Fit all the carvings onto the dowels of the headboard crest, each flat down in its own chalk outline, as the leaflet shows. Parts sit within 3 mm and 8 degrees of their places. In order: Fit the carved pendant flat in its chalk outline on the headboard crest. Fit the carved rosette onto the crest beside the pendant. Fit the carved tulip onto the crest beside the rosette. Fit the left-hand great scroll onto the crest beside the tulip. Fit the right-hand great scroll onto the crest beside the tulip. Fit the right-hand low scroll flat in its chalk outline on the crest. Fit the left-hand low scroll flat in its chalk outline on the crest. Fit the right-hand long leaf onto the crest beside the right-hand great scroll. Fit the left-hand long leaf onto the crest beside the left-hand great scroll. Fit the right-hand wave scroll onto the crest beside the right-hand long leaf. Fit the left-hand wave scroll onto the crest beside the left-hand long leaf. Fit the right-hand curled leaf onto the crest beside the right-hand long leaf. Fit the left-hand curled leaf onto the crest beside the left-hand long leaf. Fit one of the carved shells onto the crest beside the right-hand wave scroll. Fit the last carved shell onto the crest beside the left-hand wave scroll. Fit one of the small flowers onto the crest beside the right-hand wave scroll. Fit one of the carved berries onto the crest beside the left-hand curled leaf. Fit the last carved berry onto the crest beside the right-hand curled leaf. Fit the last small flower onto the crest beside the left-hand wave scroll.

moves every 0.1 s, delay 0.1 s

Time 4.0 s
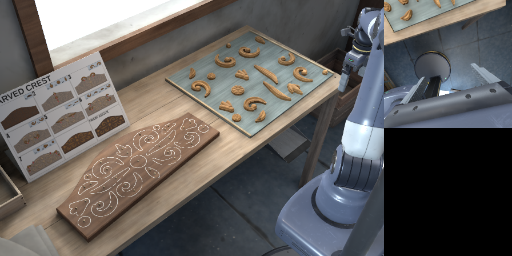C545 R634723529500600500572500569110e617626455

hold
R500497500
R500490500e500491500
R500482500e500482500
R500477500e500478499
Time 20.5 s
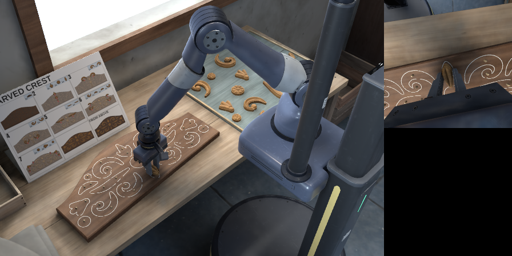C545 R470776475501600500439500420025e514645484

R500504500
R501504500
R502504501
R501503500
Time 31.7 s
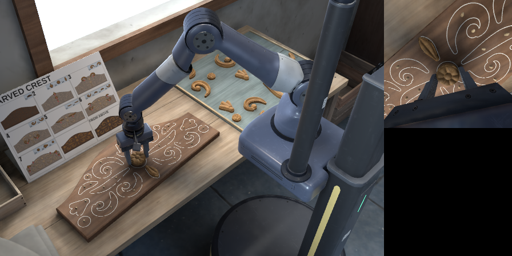C545 R456776487500600500414500450054e509651492

R501505500
R501505500
hold
R501500500
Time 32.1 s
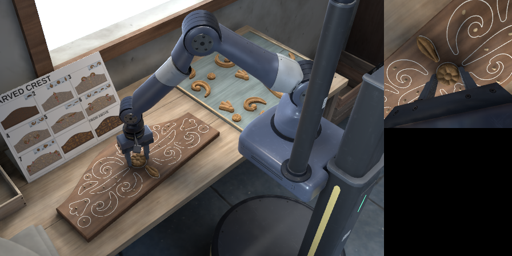C545 R456779487500600500414500450054e508652491

hold
hold
R501499500499500500510
R501499500499500500505
hold
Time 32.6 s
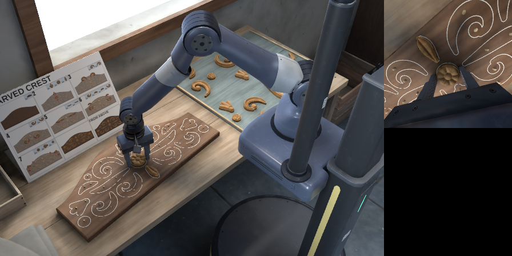C545 R456779487500600499414500450064e508652492

hold
hold
hold
R501494500
R501488500
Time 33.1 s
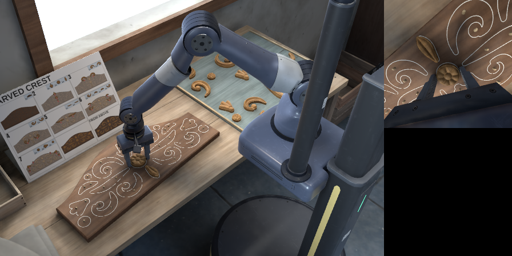C545 R456778487500600499414500450059e508652492

R502482501
R505478503500501500503
R515480510500507500500
R527486518500513500500
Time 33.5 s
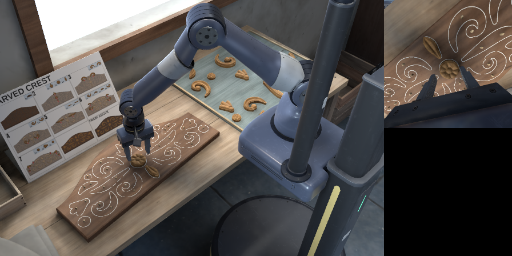C545 R459770489500600499411500453062e512645493

R540492526500519500500
R548497532501524500500
R551500534501525500500
R552500534500525499500
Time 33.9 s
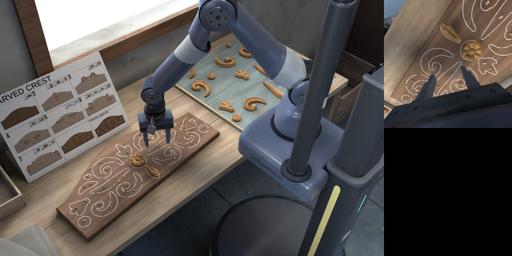C545 R477768502499600500401499485062e520635501

R553499535500525499500
R552499535500525500500
R553500535500526500500
R551500534501525499500
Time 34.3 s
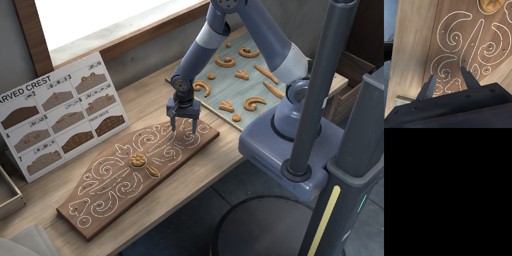C545 R500768518499600499403500523062e529629512

R552500535501525499500
R552500535500525500500
R553500535500525500500
R553500535501525499500
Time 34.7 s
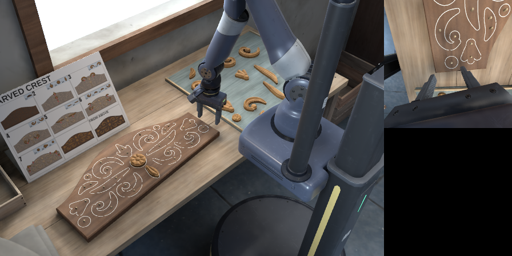C545 R522768533499600499419500558062e538626525

R553500536501526499500
R552500535500526499500
R552500535500525499500
R553500536501525499500
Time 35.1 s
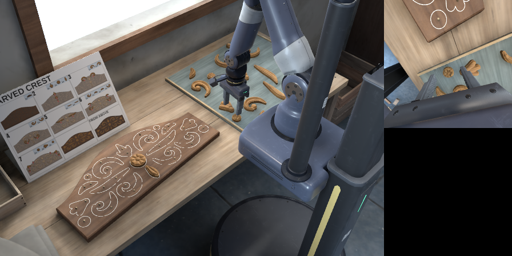C545 R545768549500600499447501585062e553625540

R552499536501525500500
R552499536500525500500
R553500536500525499500
R553500536500525499500
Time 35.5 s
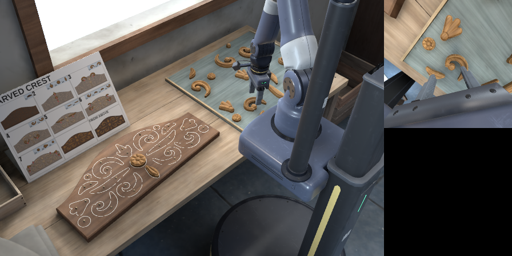C545 R567768564499600499483501599062e572625550

R552500536501525499500
R553500537501526499500
R552502536500525499500
R551504535500525499500
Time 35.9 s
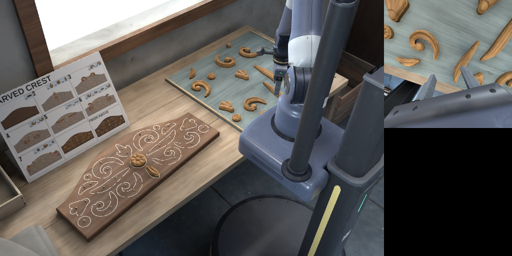C545 R589768580499600500522501598062e589628556

R547508532500523499500
R540510528500519499500
R527509519500512499500
R513506510501506499500
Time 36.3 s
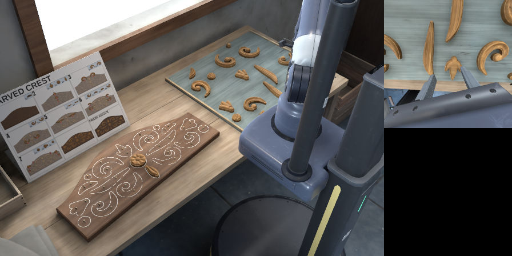C545 R606772591500600499548501588062e600634561

R504502504
hold
R500500500500500500500
hold
R500501499
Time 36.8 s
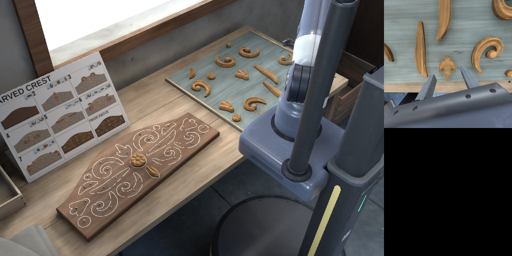C545 R607773592500600500550500587062e601635562

R499509499
R498518499501499500500
R498520500
R499516500
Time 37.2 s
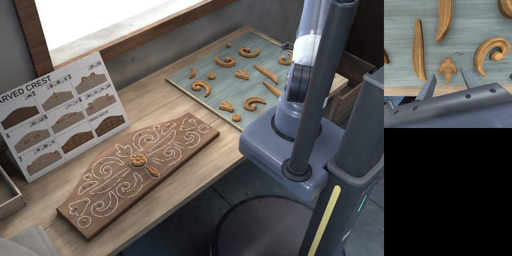C545 R607779592500600501549499587062e602640566

R500510500
R500507499
hold
hold
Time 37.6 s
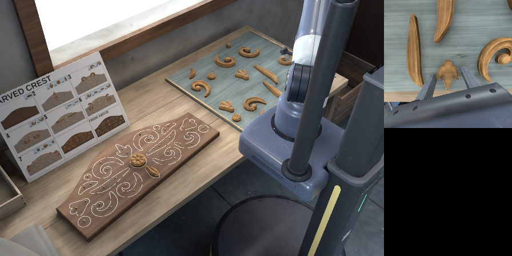C545 R607783592500600501549499587062e602642568

hold
R500499500500500500460
R500500500500500500460
R500500499500500500460
R500500499500500500490
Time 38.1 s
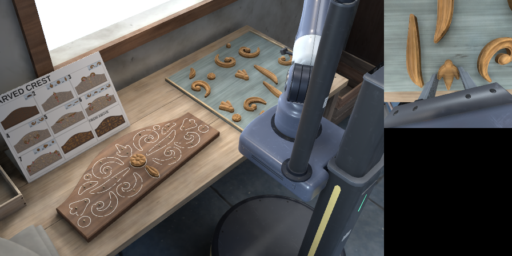C545 R607782592500600501549499587052e602642568

R500500499500500500490
R499500500500500500490
hold
R500500499
hold
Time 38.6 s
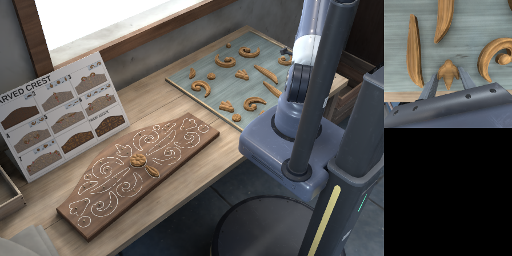C545 R607782592500600501549499587051e602642568

hold
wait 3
R500493500
R500484500
R499475499500499500500
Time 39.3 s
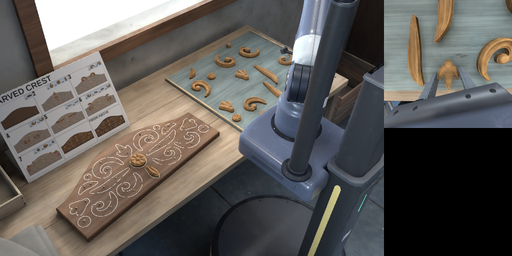C545 R607779592500600501549499587051e602640566

R496470497500498500500
R484473491500492500500
R471481484500484500500
R457490477499476500500
